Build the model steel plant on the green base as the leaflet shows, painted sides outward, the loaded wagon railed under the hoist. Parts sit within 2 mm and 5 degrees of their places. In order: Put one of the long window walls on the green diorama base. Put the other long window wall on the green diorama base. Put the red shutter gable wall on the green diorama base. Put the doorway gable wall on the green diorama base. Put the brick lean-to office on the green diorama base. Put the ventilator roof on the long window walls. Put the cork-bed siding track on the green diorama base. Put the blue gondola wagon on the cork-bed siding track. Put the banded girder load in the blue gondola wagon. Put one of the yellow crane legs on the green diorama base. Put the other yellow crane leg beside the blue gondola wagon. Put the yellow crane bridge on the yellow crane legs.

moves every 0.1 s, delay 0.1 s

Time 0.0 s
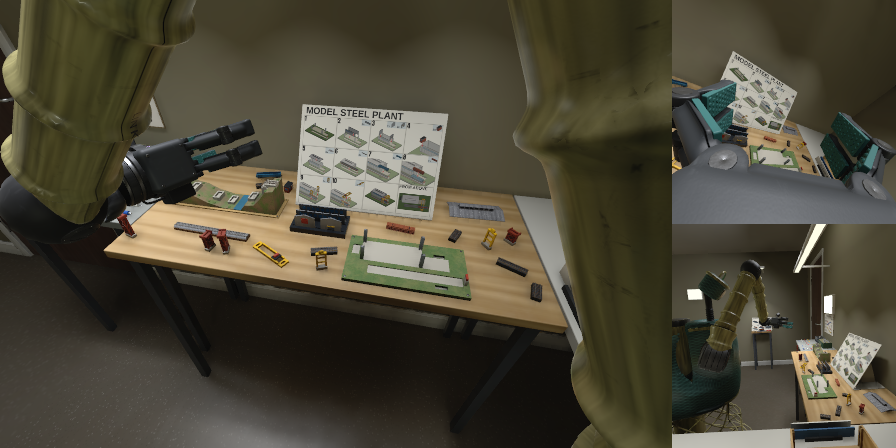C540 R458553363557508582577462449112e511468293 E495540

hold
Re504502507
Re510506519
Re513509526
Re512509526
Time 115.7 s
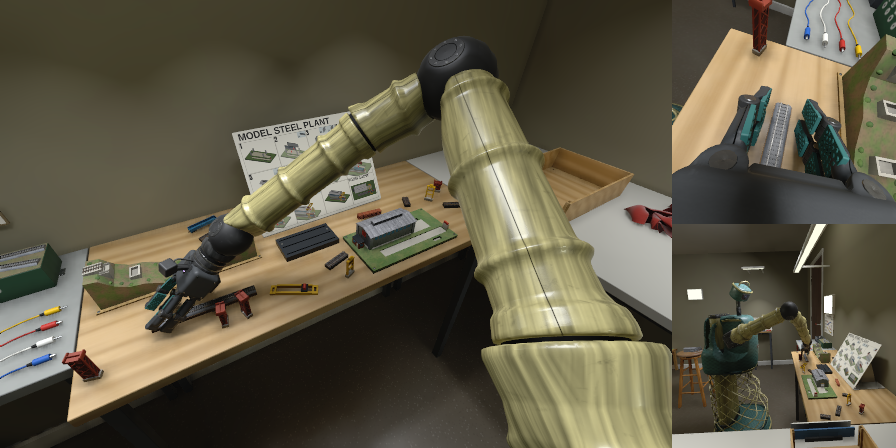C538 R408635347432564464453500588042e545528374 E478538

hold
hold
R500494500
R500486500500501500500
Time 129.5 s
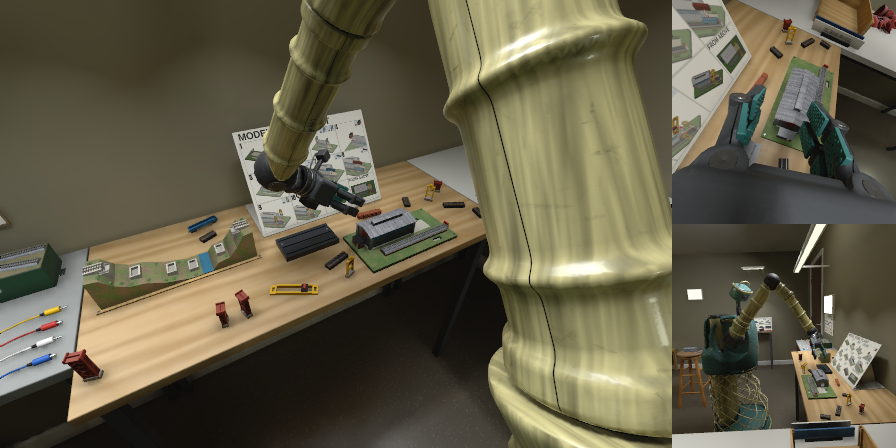C538 R503608413564562546559499420056e518478331 E478538

R448498500
R448498501500498500500
R447499503500497500500
R448500504
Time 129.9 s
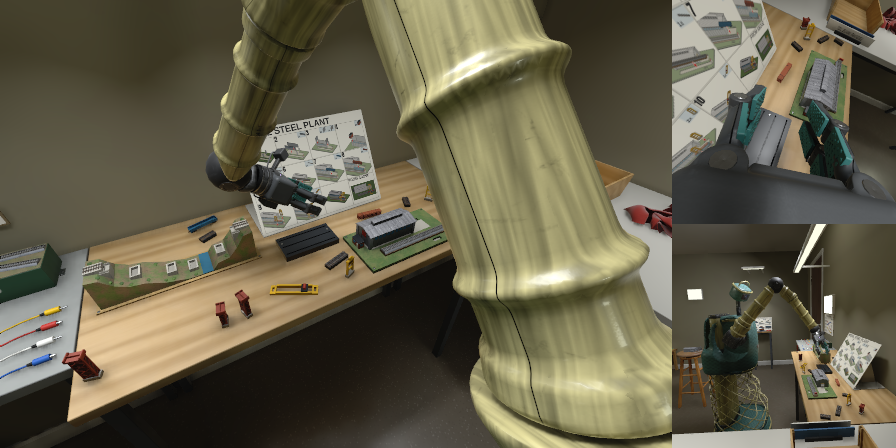C538 R479607413562562548562499422056e506483331 E478538

R449500505501498500500
R448500505501497500500
R448500506500497500500
R448501508500497500500
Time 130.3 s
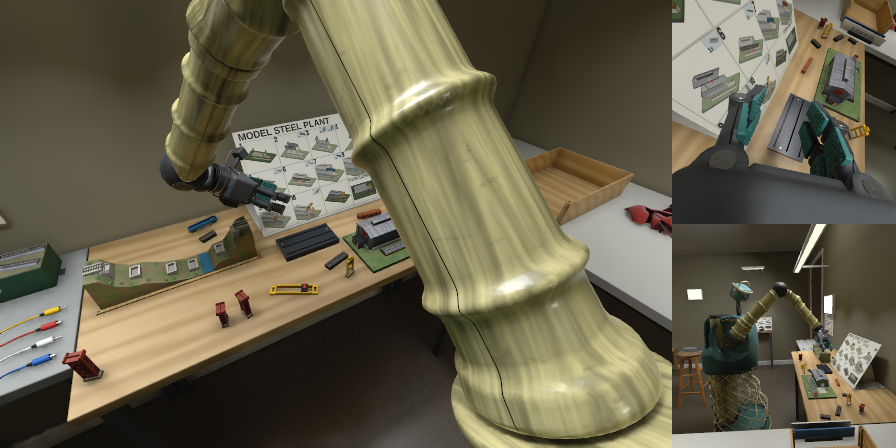C538 R456607415561561550564499424056e493491332 E478538

R449503510501497500500e478526510
R449503510501497500500e482530515
R450504512501497500500e480533514
R450506514501497500500e482538517
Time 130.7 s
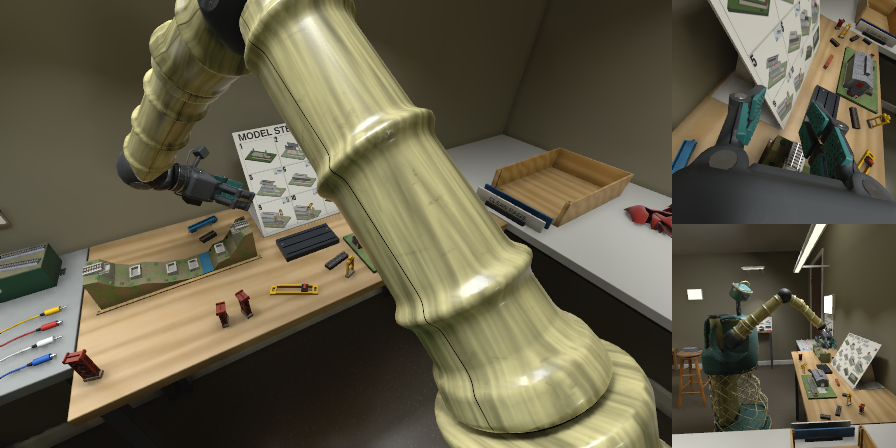C538 R433607418559561552567499426056e483503336 E478538

R450509516501496500500e481542518
R453513518501496500500e481547517
R457519518501496500500e479551515
R463525518501497500500e481554514
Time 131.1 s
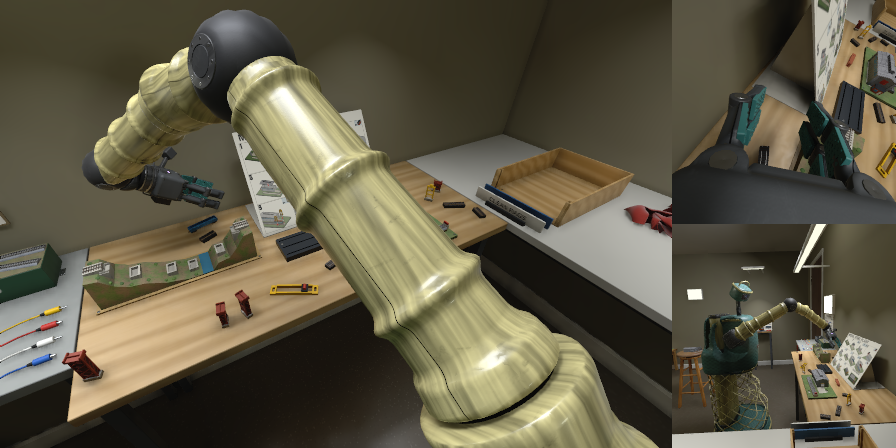C538 R411611425557561555570499429056e474522344 E478538

R474529514501497500500e485545510
R487529510
R495522505
R498515502
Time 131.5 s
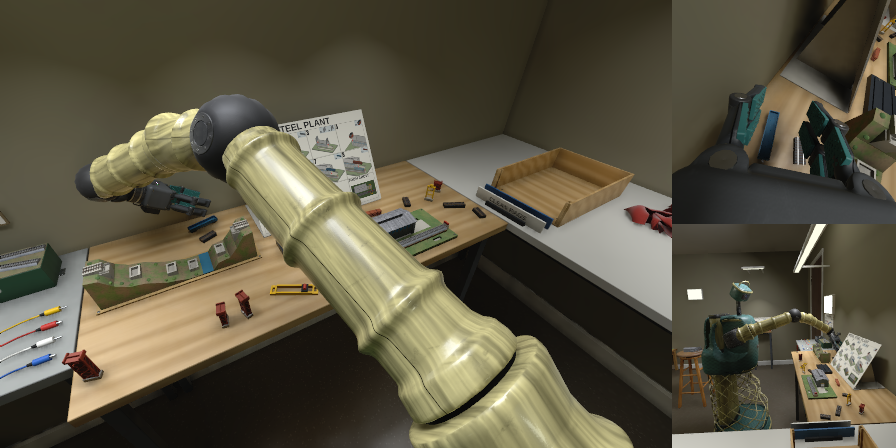C538 R399623431556561556572498431056e467542348 E478538

R500508501501499500500
R501504500
hold
R500500500
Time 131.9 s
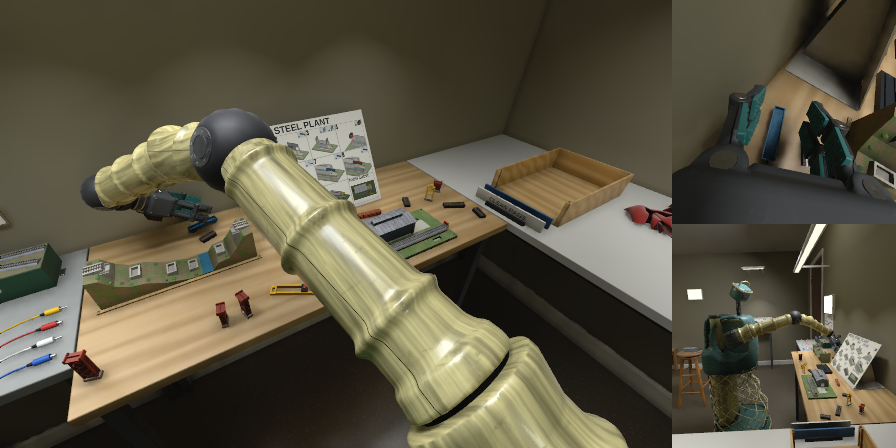C538 R398628431555561557573499431056e466545348 E478538

hold
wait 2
R500500500500500500480
R500502500
R499504501
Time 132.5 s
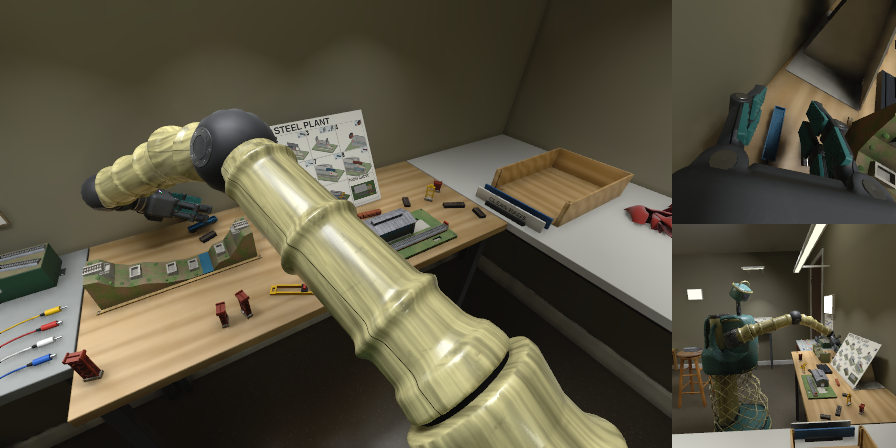C538 R398628432555561557573499431048e466545348 E478538

R499505501500501500500
R500505501
R500506501500501500500
R500506500
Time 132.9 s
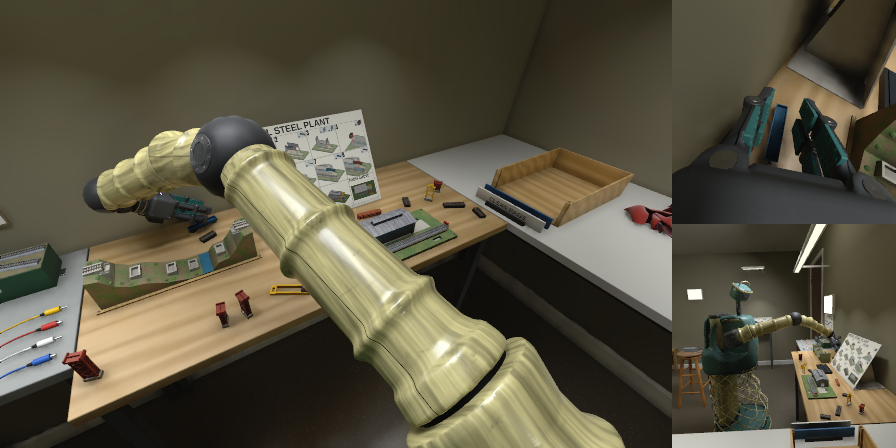C538 R398630432556561557572499431036e465548349 E478538

R500506500e502507504
R500505500e503507505
R500505500e503506504
R500505500e502505503
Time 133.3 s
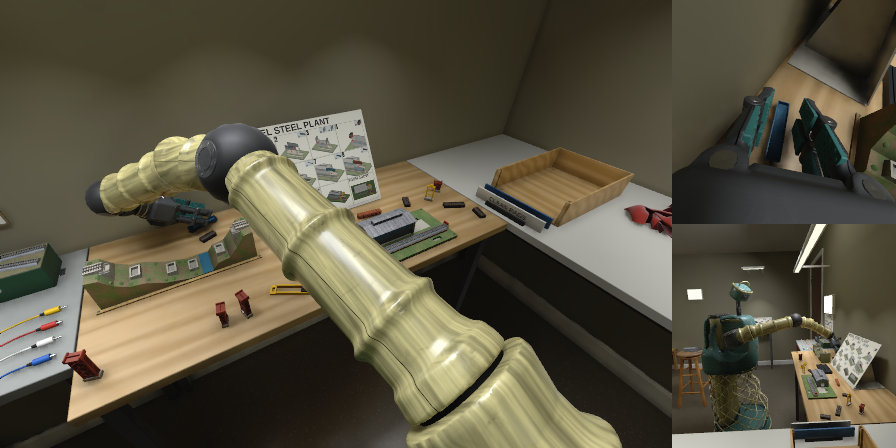C538 R398633432556561556572499430036e465551350 E478538

R500505499e501505503
R500505500
R500504500
hold
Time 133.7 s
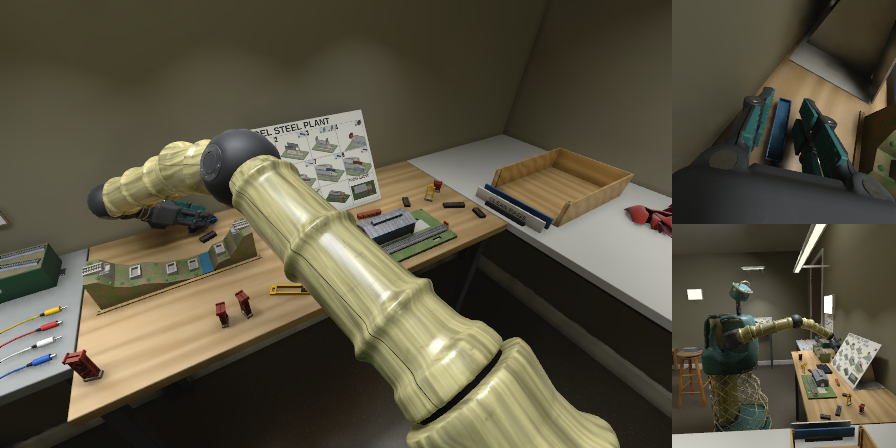C538 R398635432556561556572499430036e466553351 E478538

hold
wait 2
R500500500500500500476
hold
hold
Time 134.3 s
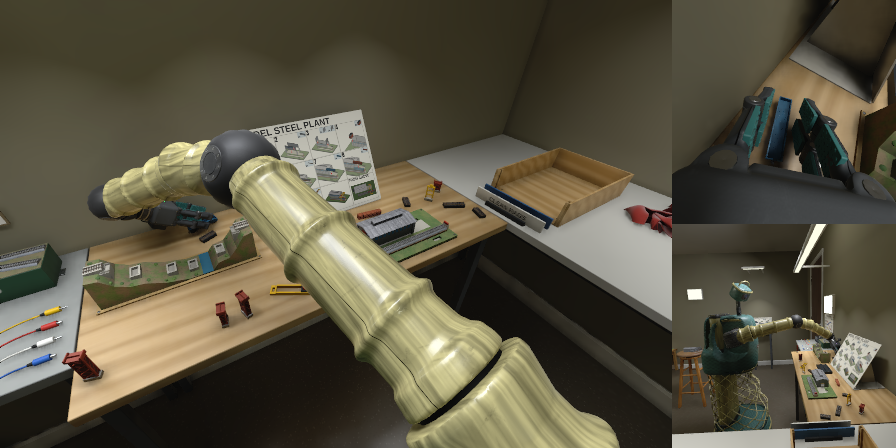C538 R398636432556561557572499430035e466553351 E478538

hold
hold
hold
R500499500
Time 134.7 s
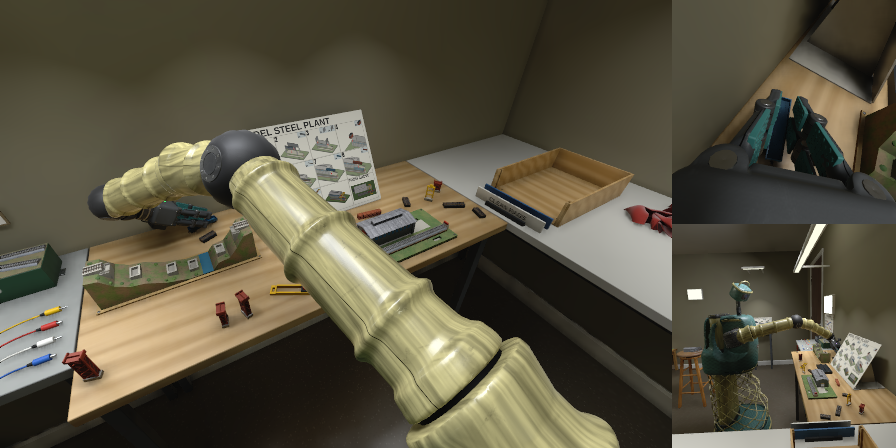C538 R398636432556561557572499430018e466553351 E478538

R500498500500500500490
R500497500
R500495500
R500493499
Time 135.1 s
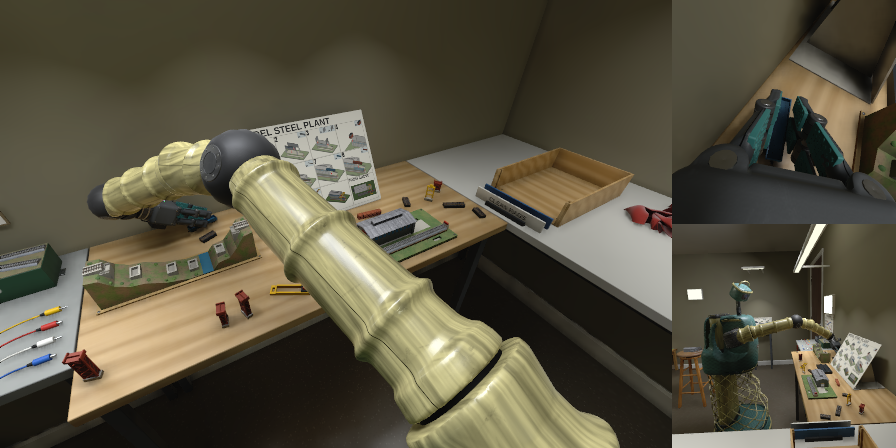C538 R398635432556561557572499430018e466553351 E478538

R501491499
R501489499
R501486499
R502483499
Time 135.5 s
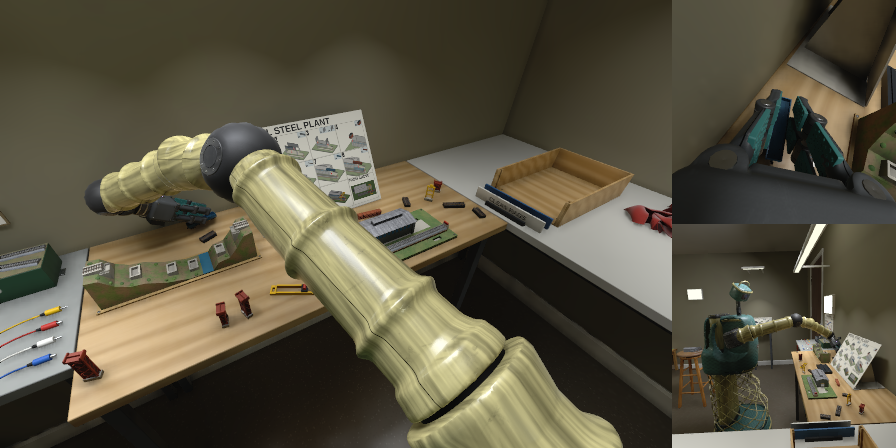C538 R398631432556561557572499430018e467550351 E478538

R503481498
R504482497500501501500
R504485497
R504489497
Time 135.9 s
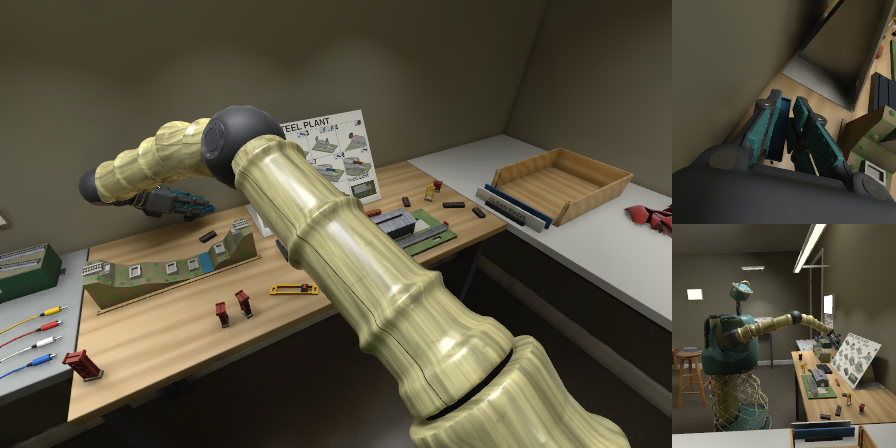C538 R399624431556561557571500430018e469544351 E478538

R503493498
R502494499
R502496499
R501498499
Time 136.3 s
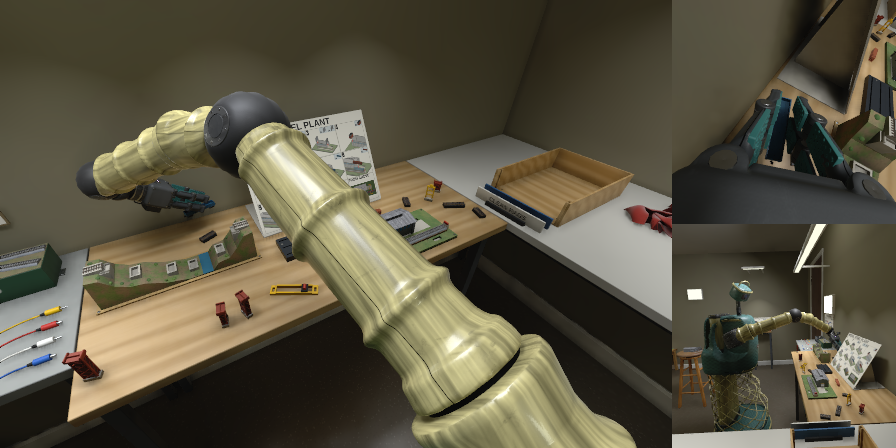C538 R401620430556561556571500430018e471540351 E478538

hold
hold
R501498499501501500500
R503495498
R505492497
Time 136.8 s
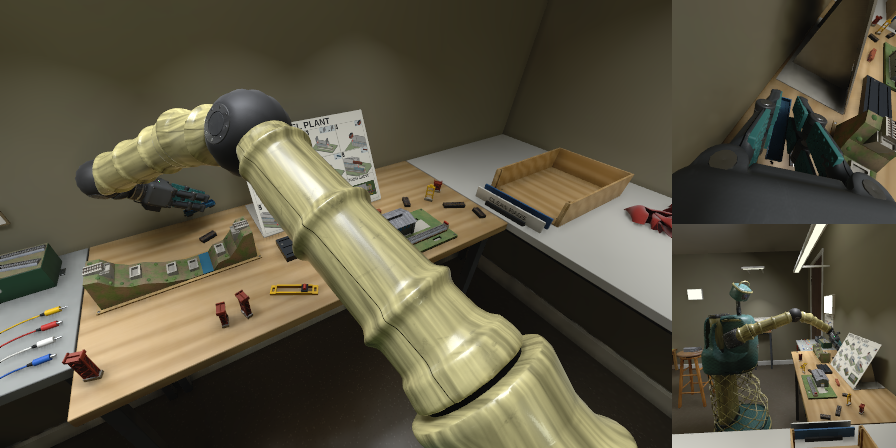C538 R401619430556561556571500429018e471540351 E478538

R508490496
R512488494500501500500
R516485493
R521484491500502500500
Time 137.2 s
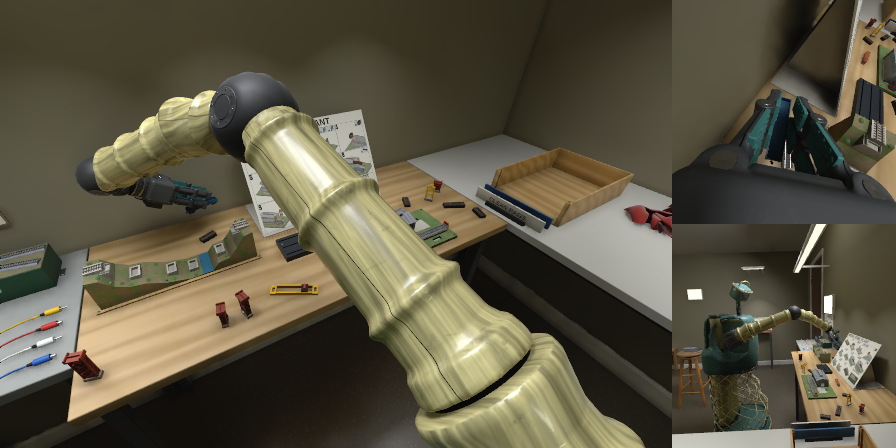C538 R405615428556561556570501429018e475534351 E478538

R528484489500503501500
R535485487501503501500
R541486487
R546489487500503501500
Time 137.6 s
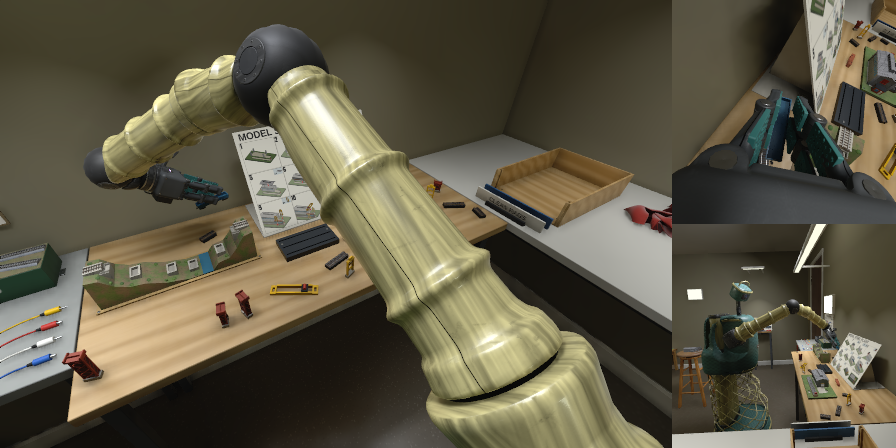C538 R417608424557560556569503427018e485521352 E478538

R549491488500504501500
R551494489501504500500
R552495489501503500500
R552497489500503501500
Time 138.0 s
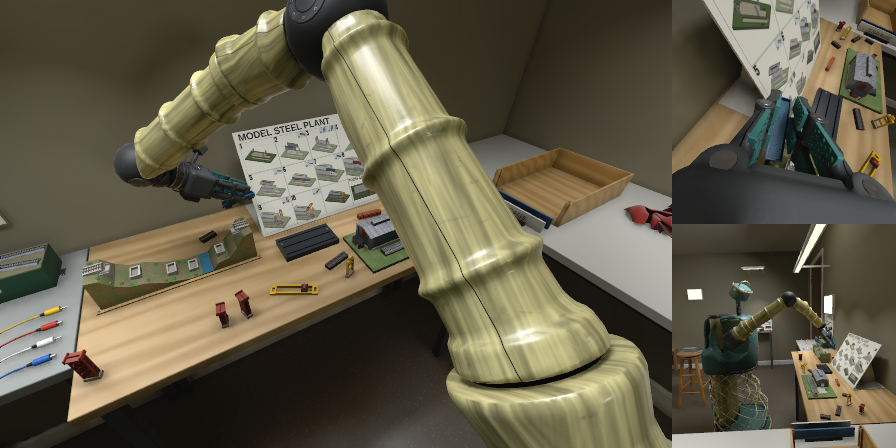C538 R438604418558560555566505425018e502507353 E478538

R552498491500503501500
R552500492500503500500
R552501493501503500500
R552501494501503501500
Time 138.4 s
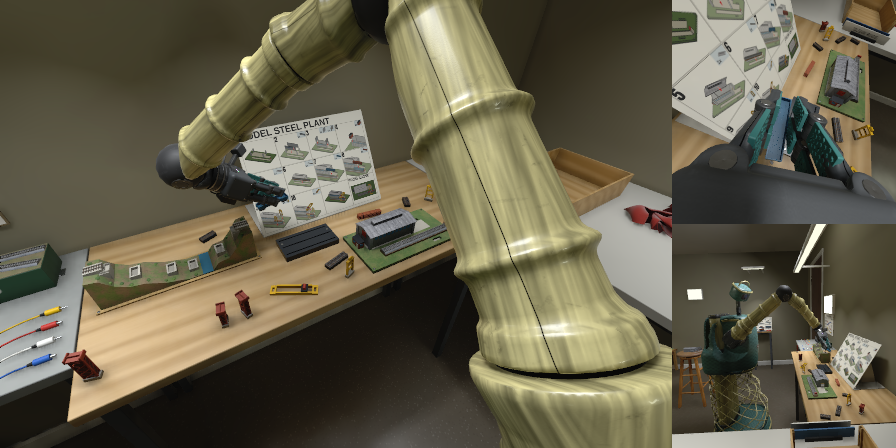C538 R461603414559560554564506423018e520498352 E478538

R553501494500503501500
R553502495500503500500
R552503495501503500500
R551503496501503500500
